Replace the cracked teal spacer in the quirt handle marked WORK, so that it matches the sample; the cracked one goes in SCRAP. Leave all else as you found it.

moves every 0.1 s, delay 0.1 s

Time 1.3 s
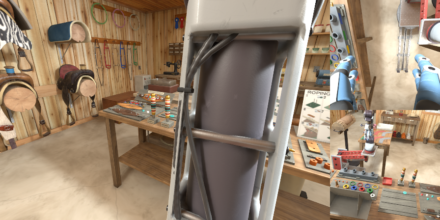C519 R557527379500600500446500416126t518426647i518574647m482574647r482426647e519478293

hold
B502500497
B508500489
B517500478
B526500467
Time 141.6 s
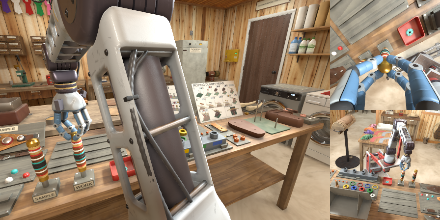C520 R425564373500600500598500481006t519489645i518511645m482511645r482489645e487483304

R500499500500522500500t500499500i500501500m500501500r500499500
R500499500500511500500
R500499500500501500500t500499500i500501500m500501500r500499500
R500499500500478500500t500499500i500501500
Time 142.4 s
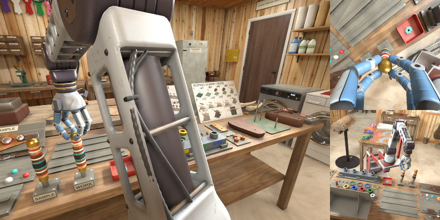C520 R425563373500600500600500495015t519484645i518515645m482515646r482484646e487483304

R500500500500442500500t500499500i500501500m500502500r500498500
R500500500500442500500t500499501i500502501
R500500500500442500500t500498501i500503501m500502500r500498501
R500500500500442500500t500498501i500503501r500498501
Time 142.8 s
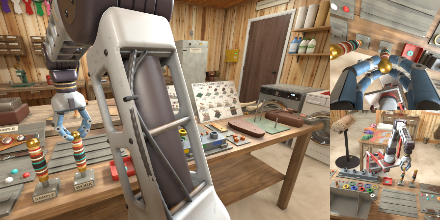C520 R425563373500600500568500573018t518483645i518517645m482518646r482483645e487483304

R500500500500442500500i500502501m500502501r500498501
R500500500500442501500t500499501
R500500500500442501500
R500500500501442500500
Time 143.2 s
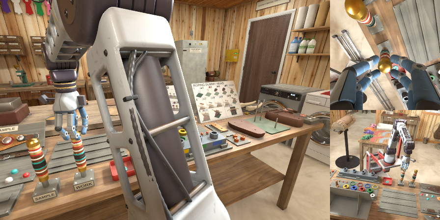C520 R425563373500600500487500599023t518481646i518519646m482520646r482481646e487483304

R500500500501442500500
R500500500500442500500
R500500500500442500500
R500500500500442500500
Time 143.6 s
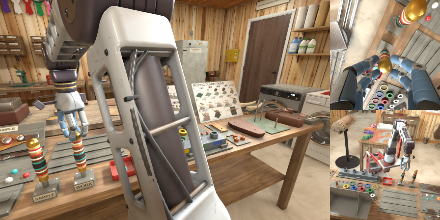C520 R425563373500600500416500554023t518480647i518520646m482520647r482481646e487483304

R500500500500442500500
R500500501500442500500
R500500500501442500500
R500500500501442500500
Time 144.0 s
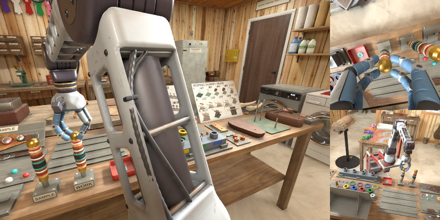C520 R425563373500600500405500470023t518480647i518520646m482520647r482481646e487483304

R500500500500442500500
R500500500500442500500
R500500500500446500500t500502500i500499500m500498500r500501500
R500500500500463500500t500505500i500496500m500495500r500504500
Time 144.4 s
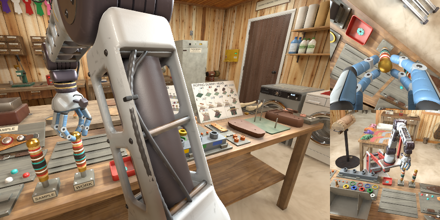C520 R425563373500600500461500408023t518480647i518520646m482520647r482481646e487483304

R500501500500482500500t500505500m500495500
R500500500500494500500t500505500i500496500m500495500r500504500
Rt500501500i500498500m500499500r500501500
Rt500504499i500495499m500494498r500505499
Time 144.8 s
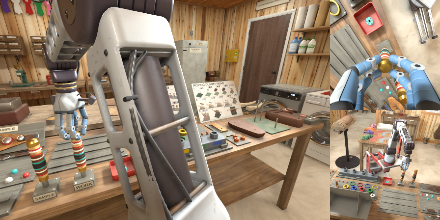C520 R425563373500600500496500400015t518485647i518516646m482515647r482484646e487483304

Rt500507497i500491497m500490496r500509497
R500500500500503500500m500491497r500508498
R500500500500518500500t500507497i500491496m500490496r500508497
R500500500500535500500t500507497i500490495m500489495r500509496
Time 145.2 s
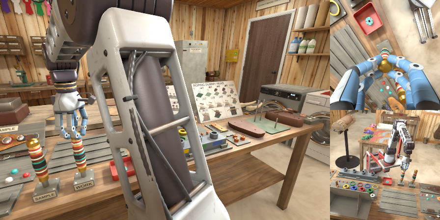C520 R425564373500600500495500400009t519488646i518513646m482512646r482488645e487483304

R500500500500543500500t500508497i500489496m500488495r500509496
R500499500500544500500i500489496r500510496
R500499500500544500500
R500500500500544500500
